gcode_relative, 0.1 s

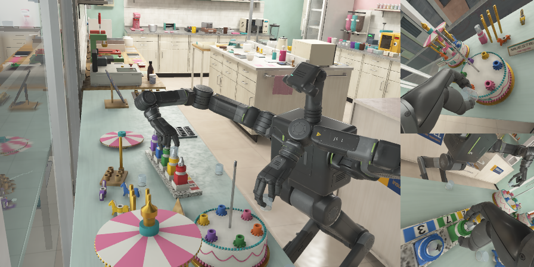R 433 -399 109, 0 1 -100, -43 90 1, 44, tips 15 17 125, 24 76 125, 6 77 125, -10 40 66, -21 39 59. L 437 187 164, 0 1 -100, -100 -6 0, 26, tips 15 -26 124, 23 -67 125, 6 -68 125, -10 -43 56, -22 -41 51. Base. Camera 1181 862 724, -55 -76 -35, -82 57 5

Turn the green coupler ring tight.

T1 G91 G1 X0.1 Y0.8 Z0.3 A0.1 B0.1 C3.3 S36.7
T1 M100 (thumb) 0.3 4.0 0.0
T1 M100 (index) 0.0 -4.1 0.0
T1 M100 (middle) 0.0 -4.5 0.0
T2 G91 G1 X0.4 Y0.6 Z-0.3 A0.0 B0.0 C0.0 S10.8
